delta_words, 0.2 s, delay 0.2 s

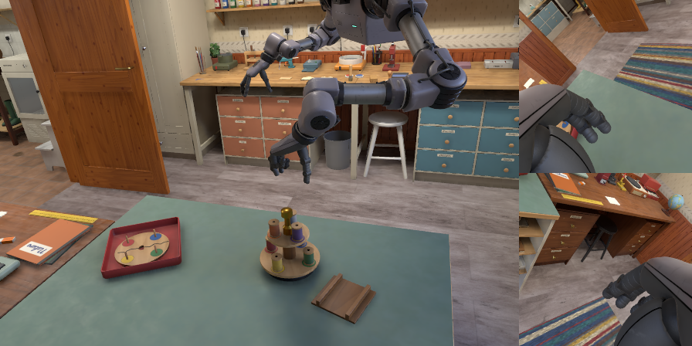R -53 488 1769, 0 100 0, -97 0 -22, 96, tips 15 -12 123, 26 105 124, 5 106 125, -16 106 122, -40 102 103. L 43 502 974, 0 100 -1, 73 -1 -69, 80, tips 15 1 124, 25 -94 125, 5 -94 125, -11 -40 66, -27 -38 59. Base. Camera 763, -4 45 89, 100 9 0

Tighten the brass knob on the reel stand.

R right 0 tipaway 0 L right 24 up 14 away 61 tipaway 0 open 1t500500500i501500500m500500500r500500500l500500500 B500500500
